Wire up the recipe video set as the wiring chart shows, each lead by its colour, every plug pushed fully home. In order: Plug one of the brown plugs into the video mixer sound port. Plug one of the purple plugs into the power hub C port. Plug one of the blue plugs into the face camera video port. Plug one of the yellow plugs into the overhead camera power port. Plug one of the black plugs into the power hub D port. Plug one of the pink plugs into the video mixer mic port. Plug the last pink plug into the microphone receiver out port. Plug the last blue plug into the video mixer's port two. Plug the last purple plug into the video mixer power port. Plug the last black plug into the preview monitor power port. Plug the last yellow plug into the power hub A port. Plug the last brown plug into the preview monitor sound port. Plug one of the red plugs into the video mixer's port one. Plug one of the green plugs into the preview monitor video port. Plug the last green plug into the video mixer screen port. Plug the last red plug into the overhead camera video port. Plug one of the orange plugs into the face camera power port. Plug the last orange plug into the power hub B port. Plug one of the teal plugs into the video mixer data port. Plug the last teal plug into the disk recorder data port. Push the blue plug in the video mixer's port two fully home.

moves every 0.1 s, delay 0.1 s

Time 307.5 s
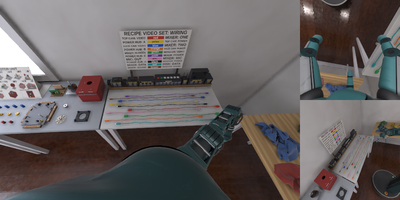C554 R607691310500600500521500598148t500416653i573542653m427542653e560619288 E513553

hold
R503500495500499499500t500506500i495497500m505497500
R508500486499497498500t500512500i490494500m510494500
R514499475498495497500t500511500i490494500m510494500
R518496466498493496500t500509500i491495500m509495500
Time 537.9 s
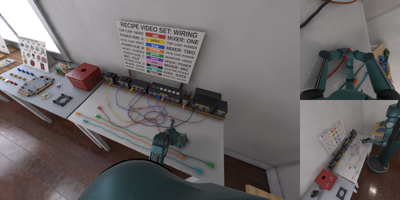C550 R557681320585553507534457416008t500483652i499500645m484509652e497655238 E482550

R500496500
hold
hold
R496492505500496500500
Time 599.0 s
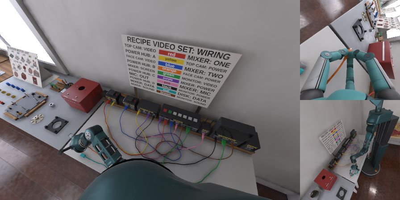C550 R387672319425550542520456588002t500487651i501501647m488507651e479651264 E482550

R526487538502518501500m518487487
R528492539502519501500m518487487
R529496538502519500500t499514492m518487487
R531498535502518500500t499514492m518487487
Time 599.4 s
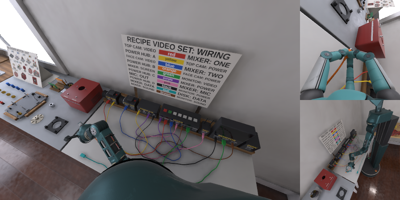C550 R398667335438548562543454578002t500487651i501501647m488507651e482651264 E482550

R533499531502518500500t499514492m518487487
R536498525502519500500t499515492m517486487
R537495520502519501500t499515492m517486487
R538493514502519501500t499516491i493496495m519485486
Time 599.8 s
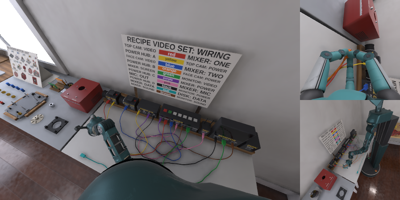C550 R414666348457546578562453562002t500487651i501501647m488507651e485652263 E482550

R540492510502519501500t499515492i494497496m517486487
R540492507502518501500t499516491i493496495m519485486
R540492506502518500500t499515492i494497496m517486487
R539493504501519500500t499517490i492496494m520484484
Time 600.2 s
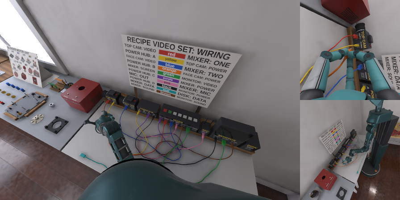C550 R431662353479543588577452542002t500487651i501501647m488507651e489653259 E482550

R539495503501519501500t499516491i493496495m518485486
R538498504501519501500t499518489i491495493m521483483
R536501505501519501500t499515492i495497497m517485487
R533507507500518501500t499515492m517485487
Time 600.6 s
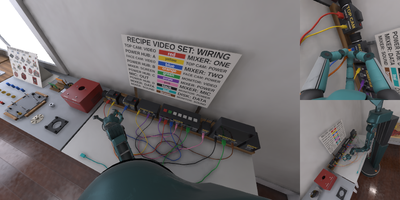C550 R449661355503542591586453519002t500487651i501501647m488507651e493654254 E482550

R529512508499518501500t499515492m517485487
R523515510499516501500t499515492m517485487
R517515510499514501500t499516491i494497496m518484486
R511512508499510501500t499515492i495498497m517485487
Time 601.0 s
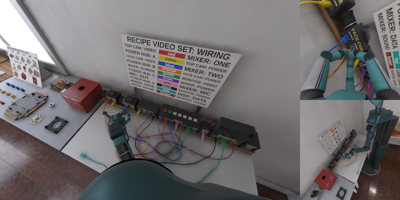C550 R461666359525543587589455497002t500487652i501501647m488507651e493654254 E482550

R507509506499507500500t499516490i494497496m518484485
R504505504499504500500t499515491i495498497m517485486
R501502502t499515491i496498497m517484486
R501501501t499515492m517484487
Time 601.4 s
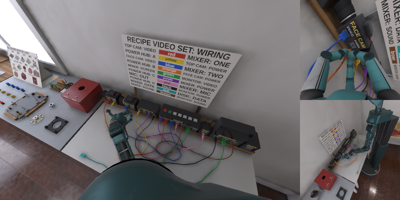C550 R464669361532545583589455490002t500487651i501501647m488507651e492654256 E482550

Rt499515492m517484487
Rt499515492i496498498m517484487
Rt499515491m517484486
Rt499516491m517484486
R500500500500501500500t499516491m517484486
Rt499516491m517484486
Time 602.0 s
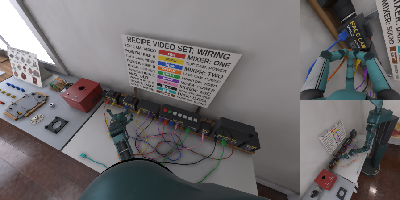C550 R464669361532545583589455490002t500487651i501501647m489507651e492654256 E482550

R500500500500500500500t499516491i496498498m517484486
R500500500t499516491m517484486
Rt499516491m517484486
R501500502t499516491m517484486
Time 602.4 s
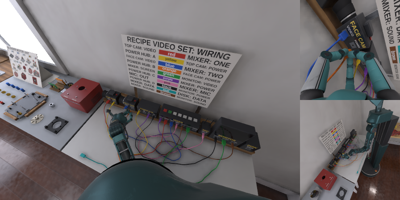C550 R464669361533545583589455489002t500487651i501501647m489507651e492654256 E482550

R501500505499500501500t499516491i497498498m517484486
R502499506t499516491m517484486
R502499506498500500500t499516491m517483486
R502500505t499516491m517483486
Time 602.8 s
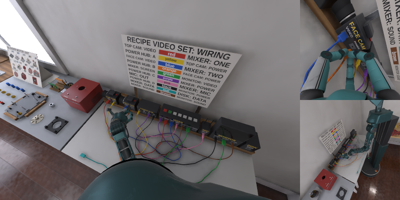C550 R465669363532546583589456490002t500487651i501501647m489507651e492654257 E482550

R502500505t499516491i497499499m517483486
R502500505t499516491m517483486
R502500505t499516491m517483486
R502500504t499516491m517483486
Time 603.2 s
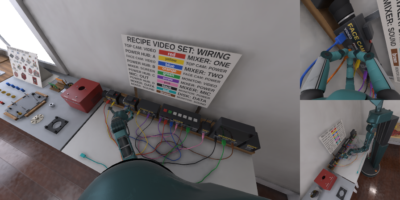C550 R466669365533547582589455490002t500487651i502501647m489507651e491653259 E482550

R502500505t499517490i497498498m518483485
R503500506t499519489i494497496m521481482
R504501508t499521487i491495494m523480480
R504501509t499522486i490494493m525479478
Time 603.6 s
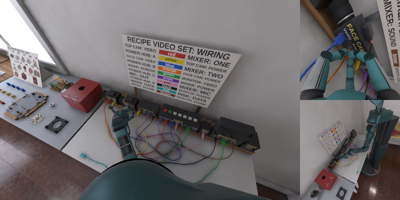C550 R466669367532547582589455490002t500487651i501501647m489507651e491653261 E482550

R504501509t498522486m525479478
R505502510t498521487m523480480
R505502512t498521487i491495494m523480480
R505502512t498521487m523480480
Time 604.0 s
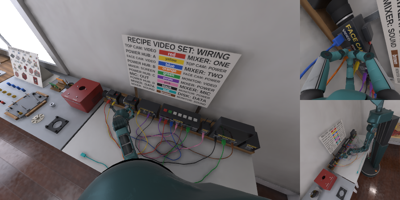C550 R467669369532547582589456490001t500488651i501501646m489506650e491653263 E482550

Rt500520488i484491487m525486482
R504501509501501500500
hold
hold
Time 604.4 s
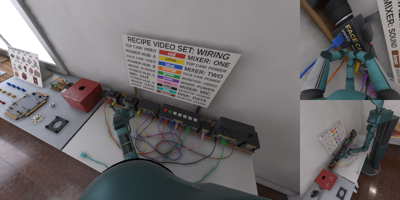C550 R467669369533547582589456490001t500488651i501500646m489507651e491653263 E482550

R502501504
R500500500t500515491i488493491m520489487
R500500499t500505497i496498497m507496496
Rt500499500i501500500m499500500
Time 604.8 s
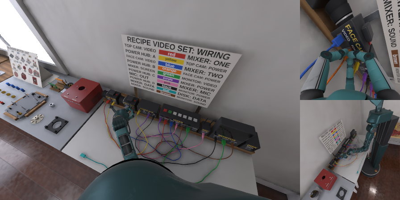C550 R467669367533547582589456490002t500487651i501501646m488507651e491653261 E482550

Rt500499500i501501500
R500500500m499500500
R499500500
R499500499
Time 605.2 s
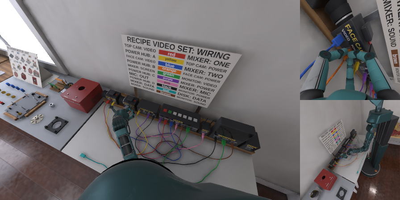C550 R467669368533547582589456489005t500485651i502501646m486508651e491653261 E482550

R499498497
R498495495m501499499
R497490492t500501499
R496485490
